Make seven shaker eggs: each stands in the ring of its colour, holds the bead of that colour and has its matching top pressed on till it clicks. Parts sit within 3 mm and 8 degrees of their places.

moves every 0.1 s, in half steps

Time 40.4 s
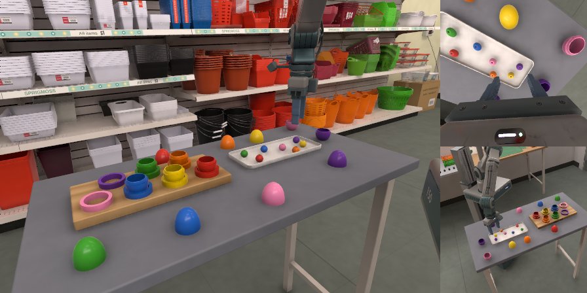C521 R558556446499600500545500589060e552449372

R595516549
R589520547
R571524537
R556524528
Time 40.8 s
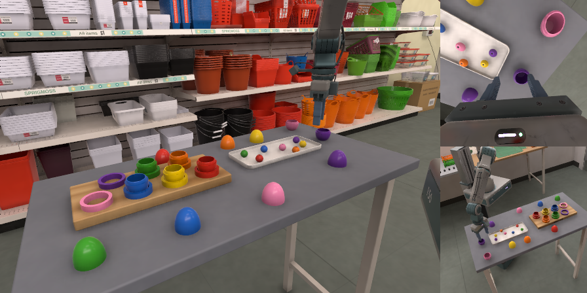C521 R575561455499600500545500589060e560453383

R539518519
R523512512
R510506507
R502502502
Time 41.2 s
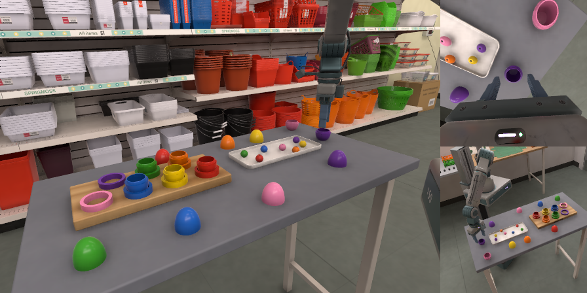C521 R580563457499600500545500589060e563455387

hold
hold
hold
R500512500
R500526498
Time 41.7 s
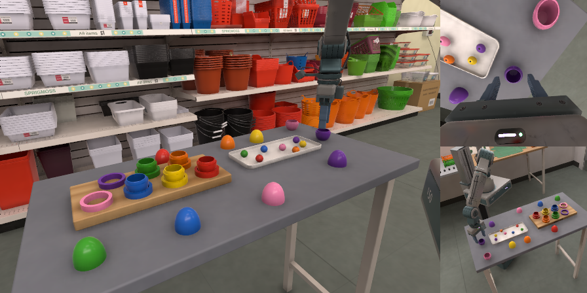C521 R580565457499600500545500589060e563455387

R500534498
R500532500
R500524500
R500516500
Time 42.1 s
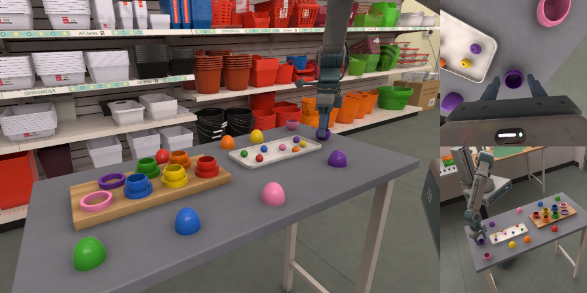C521 R580571457499600500545500589060e563459389

Re492506499
hold
hold
hold
R500500500500500500481
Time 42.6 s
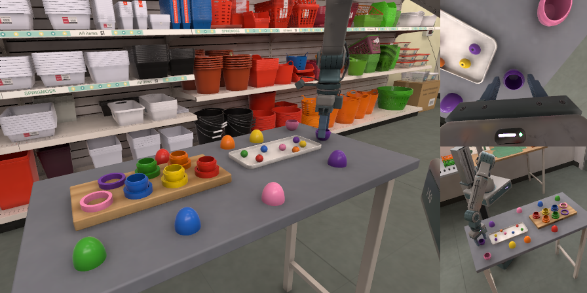C521 R580571457499600501545500589060e562460389

hold
hold
hold
R500498500
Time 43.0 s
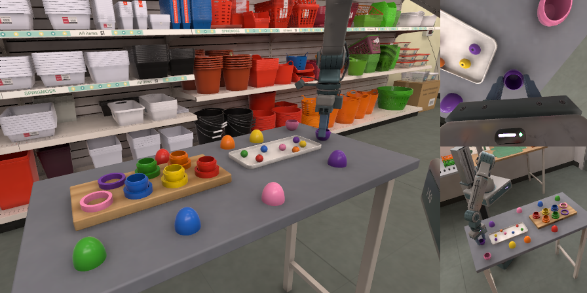C521 R580571457499600501545500589043e562460389

R500482500
R498462500
R490436495
R481420491
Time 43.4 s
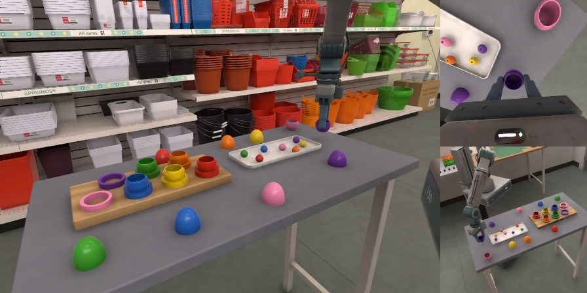C521 R578562457499600501545500589043e562455386

R459430479
R438454467
R417478456
R405492451e454486448
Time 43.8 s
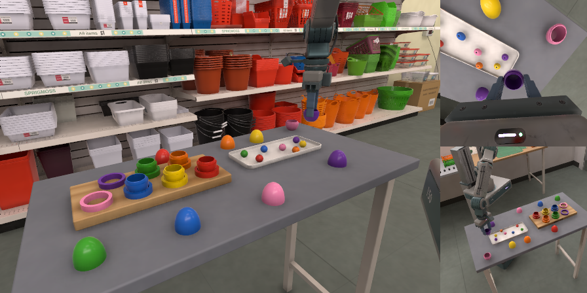C521 R564553449499600501545500589043e558448376

R402500447
R400502447
R402500447
R401498449
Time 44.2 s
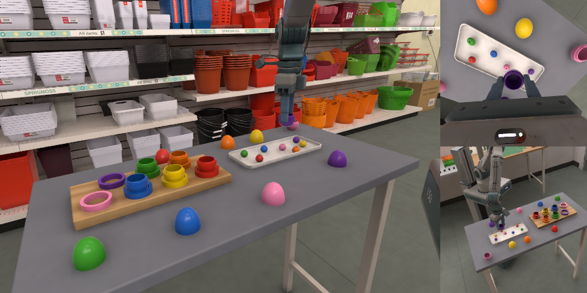C521 R546553439499600500545500589043e549446366

R401500449
R401500449e459506453
R401500449
R400500447
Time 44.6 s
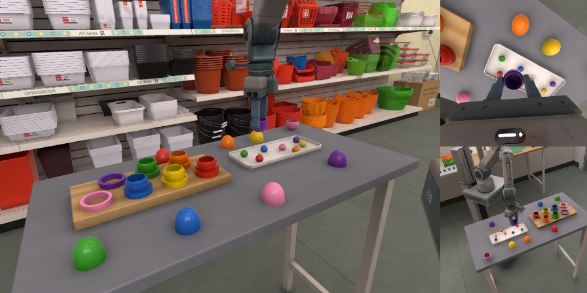C521 R524553428499600500545500589043e541447356

R402500447
R402500447
R399500449
R399500449e463522461
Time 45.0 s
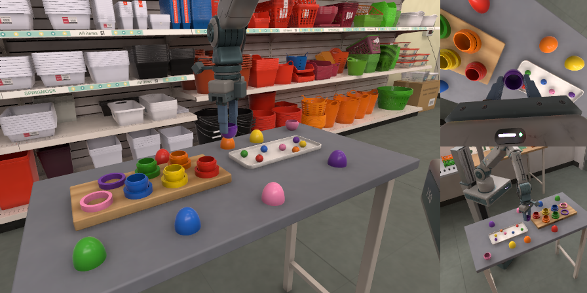C521 R503553417499600500545500589043e534450348

R402500447
R402500447
R401500449
R401500449
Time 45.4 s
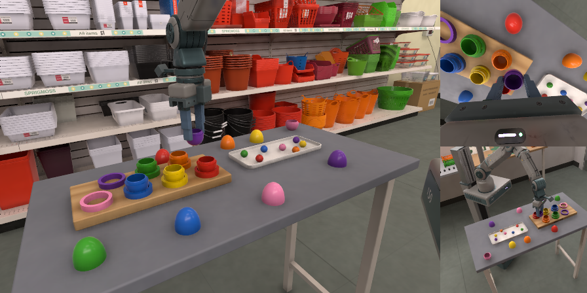C521 R479553405499600500545500589043e526455341

R400502447
R402502447e466544475
R401500449e466550477
R401500449
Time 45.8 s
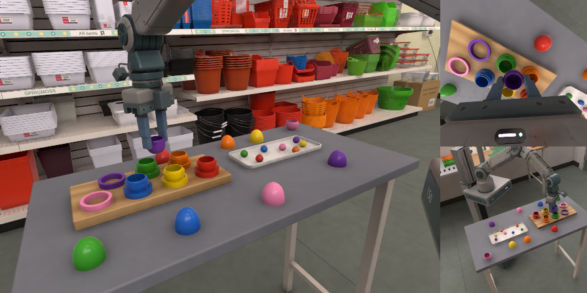C521 R458553393500600500545500589043e519465336

R401504449
R407508451
R425520460
R444528472
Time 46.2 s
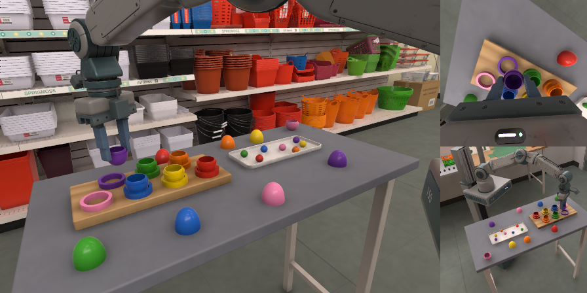C521 R440556384500600500545500589043e513478336

R469528484
R486522493
R496512500
hold
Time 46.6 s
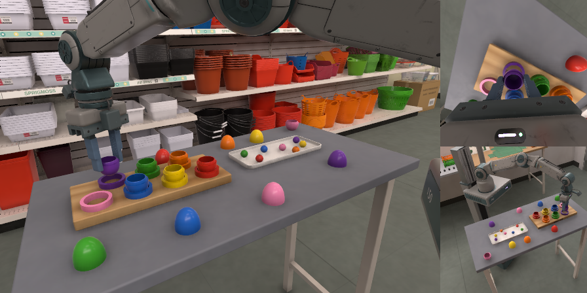C521 R437559382499600500545500589043e511484337

hold
hold
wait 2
R500512498
R500524498
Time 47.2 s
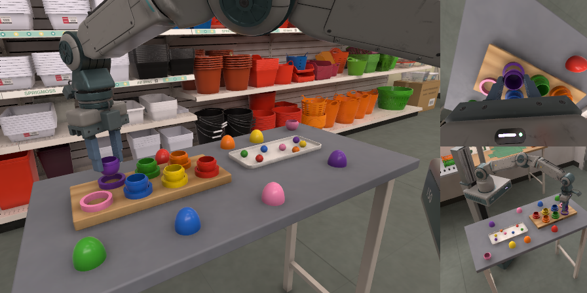C521 R437560382499600500545501589043e511484337

R500528500
R500522502
R502514500
R500508500
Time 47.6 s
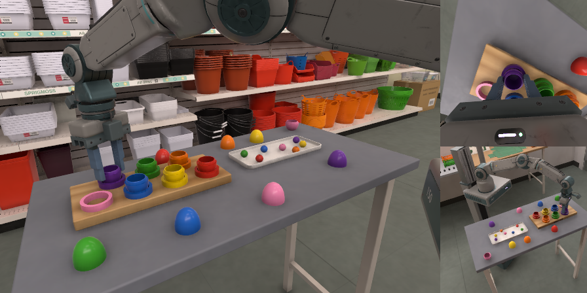C521 R437565382499600500546501589043e510487337

R500504500
hold
hold
R500502500500500500516
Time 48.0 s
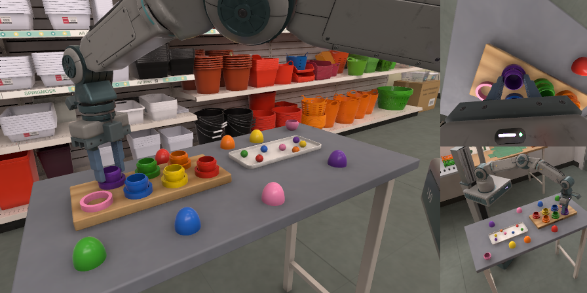C521 R437566382499600500545501589043e510487337

hold
hold
hold
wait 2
R500484500
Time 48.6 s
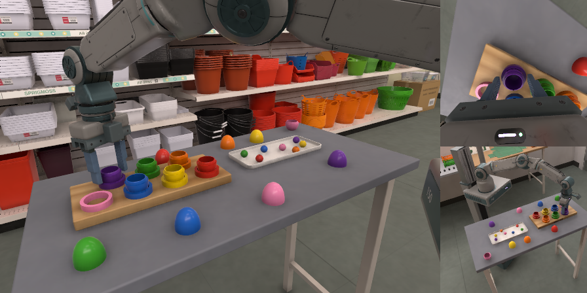C521 R437566382499600500545501589059e510487337

R504468502
R515458513
R532458528
R557468548
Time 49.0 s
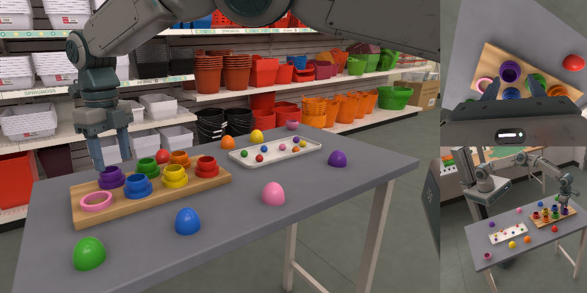C521 R440558385499600500545501589059e512481337

R574478562e522448504
R583490568
R583496568
R583498570
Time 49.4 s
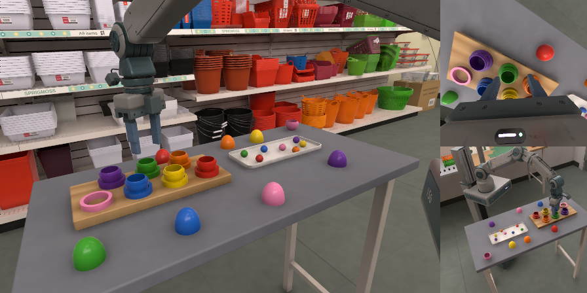C521 R455556397499600500545501589059e517470340

R583498570
R583500570
R583500568
R583500570e522484532
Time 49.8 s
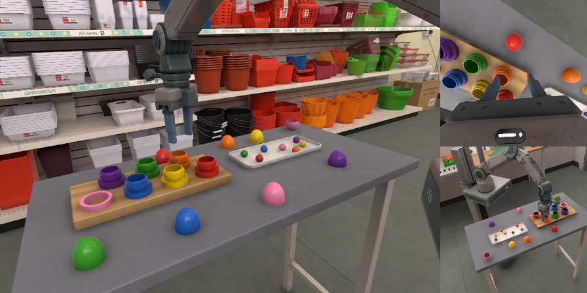C521 R475556414499600500545501589059e523464348

R583500570
R583500570502500498500
R583498568
R583500568
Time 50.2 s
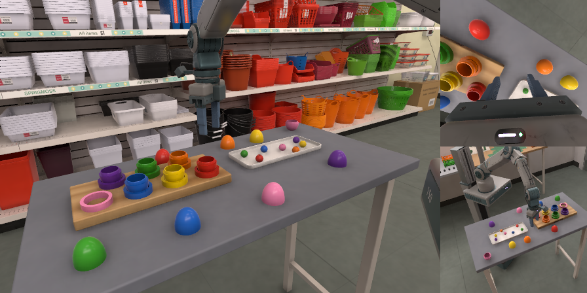C521 R492556428499600501545500589059e528461356

R583500570500500500500
R583500570
R583498570e529506546
R583500568
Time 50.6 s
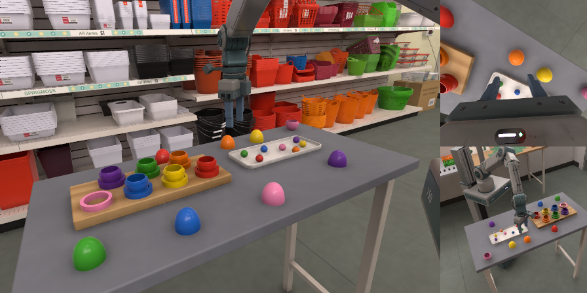C521 R510555443499600501545500589059e535461367

R583500568
R583500570
R583500570
R581502568
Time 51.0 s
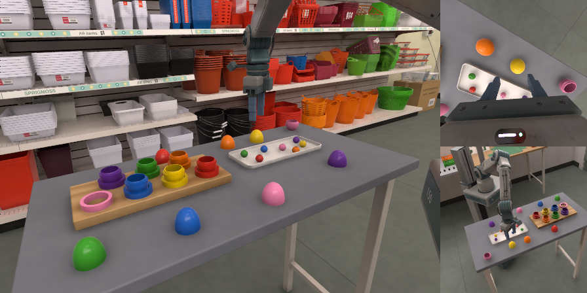C521 R528556458499600501545500589059e543463378

R581502568e536524553
R581504568e538530553
R581510568e544536555
R581516568
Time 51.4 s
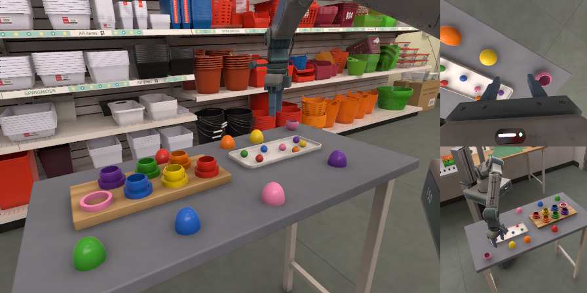C521 R546557473499600501545500589059e552469389

R576520564
R562524553
R547524540
R532518526
